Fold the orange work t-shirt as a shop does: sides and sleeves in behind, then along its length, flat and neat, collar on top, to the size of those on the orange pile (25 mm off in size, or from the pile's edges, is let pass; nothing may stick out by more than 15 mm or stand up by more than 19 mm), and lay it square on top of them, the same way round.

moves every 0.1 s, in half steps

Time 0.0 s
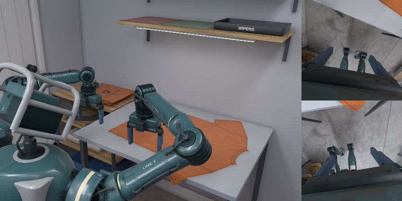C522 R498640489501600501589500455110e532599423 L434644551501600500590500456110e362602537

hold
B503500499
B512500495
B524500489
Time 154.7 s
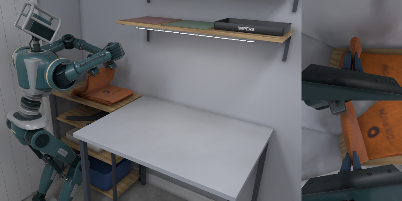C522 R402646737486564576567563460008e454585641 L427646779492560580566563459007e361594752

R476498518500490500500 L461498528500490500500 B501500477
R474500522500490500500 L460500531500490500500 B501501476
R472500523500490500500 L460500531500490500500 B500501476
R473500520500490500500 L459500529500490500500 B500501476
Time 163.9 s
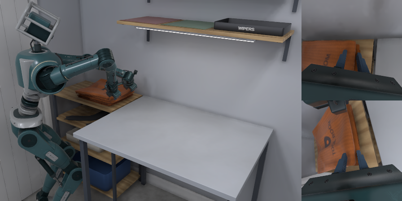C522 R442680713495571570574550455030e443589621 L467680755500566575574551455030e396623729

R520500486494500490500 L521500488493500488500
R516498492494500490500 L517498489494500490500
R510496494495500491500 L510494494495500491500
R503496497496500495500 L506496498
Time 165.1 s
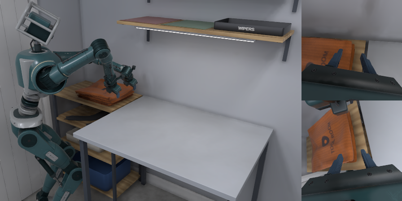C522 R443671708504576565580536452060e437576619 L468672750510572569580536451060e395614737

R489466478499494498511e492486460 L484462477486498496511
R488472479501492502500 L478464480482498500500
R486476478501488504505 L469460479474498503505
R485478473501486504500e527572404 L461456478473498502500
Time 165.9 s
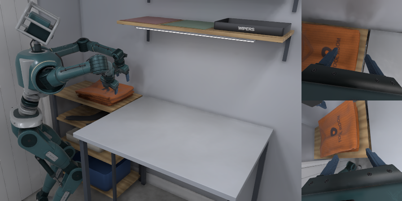C522 R438660696493575565585539464084e440591590 L454653740509589544581519444084e385600755

R488482473501492504503e494540453 L453458482483498501504
R490482472501494504500e491530458 L451456481484498503500
R488482471501494502504 L452456480484498503503
R488482471501492502500 L453456482484498503500
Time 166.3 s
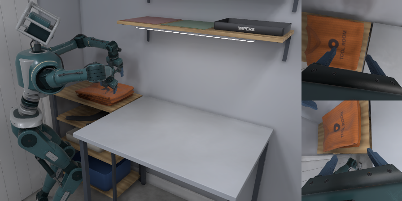C522 R435656690487574566585542469091e438598581 L443644736509594533581512443091e379595763

R490482472500492503503 L453458482486498502503
R490484472501494504500 L453458482486500502500
R490484472503494503503 L452456480486500502503e471478522
R488484471501494502500 L451456481487498503500e470472517
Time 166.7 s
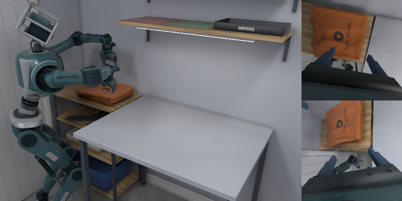C522 R433652684483573566586544474097e435600573 L433635731508597522581507442097e373591768

R488484471500494503503 L453456482487498503503e468468514
R490484472500494503500 L453456482486498502500e468472514
R491484471501494502503 L453456482487498500503
R490484472501494502500e485534473 L452456483488500502500
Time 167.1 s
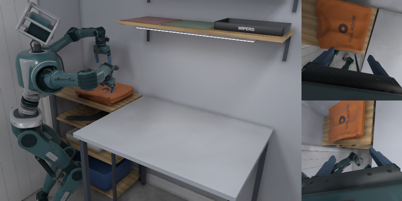C522 R431649677479573565586545478103e431602567 L423625727507599513582501443103e366586771

R490484472500494503500e488548473 L453456482488500502503e464468510
R491484471500494503500e487550475 L453456482488500502500e461464507
R490482469501494502505e485550479 L453456482488498502503e466476510
R491484471501494502500e485548482 L453456482486498502500e472486510
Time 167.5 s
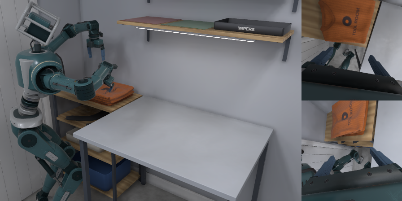C522 R428645671474572565587547482108e428613562 L412615723507600504582497443109e359580773

R491486471500496503500e486546486 L453456482487498500500e482494507
R491486476500496503500e489538491 L459462485490500501500e477488506
R493488482501496502500e491530492 L470472489491500502500
R497494490e495516497 L484484493
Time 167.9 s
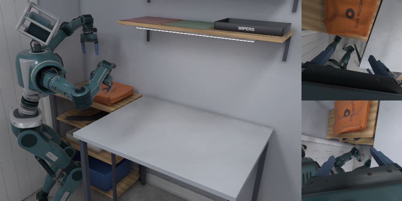C522 R426642666471571564586548485108e425621559 L404607720506600496583493444109e353577775

L495494497
hold
hold
R492510509496500498491
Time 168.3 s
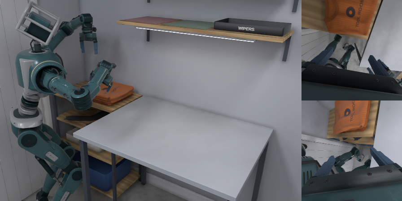C522 R426642665471571564586548486108e425622559 L403606720506600496583493444109e353577775

R481522518490502498470
R470536530486502496500
R461546538482504494461
R458550543481504493500
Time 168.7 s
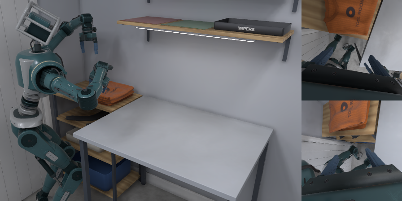C522 R420649671474578557587544479077e431625566 L403606720506600496583493444109e353577775

R458548543481504493460
R459546545481504495465
R459546545479504494460
R458544546479504494460
